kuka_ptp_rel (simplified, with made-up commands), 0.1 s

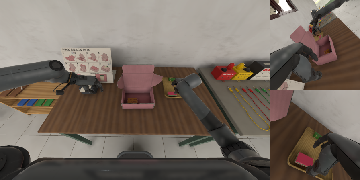R joints 9 40 -18 107 18 -71 39, 583 -316 866, 0 -1 -100, 98 -17 0, 40, tips 17 8 124, 27 85 125, 6 44 75, -13 40 67. L joints 59 99 -71 121 139 -37 -62, 478 233 975, 7 -20 -98, -33 92 -21, 19, tips 17 -22 124, 26 -71 125, 6 -44 75, -13 -40 67. Torso joints 678. Base. Head 0 52. Camera 126 0 1426, 62 0 -78, 0 -100 0

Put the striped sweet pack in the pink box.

R: PTP_REL {A1 -0.17, A2 -0.33, A3 -0.30, A4 -0.63, A5 -0.59, A6 0.62, A7 0.26}
R: GRIP(39.0)
R: SET_thumb({thumb_x -0.1, thumb_y 1.4, thumb_z 0.0})
R: SET_index({index_x -0.2, index_y -1.5, index_z 0.0})
L: GRIP(18.7)
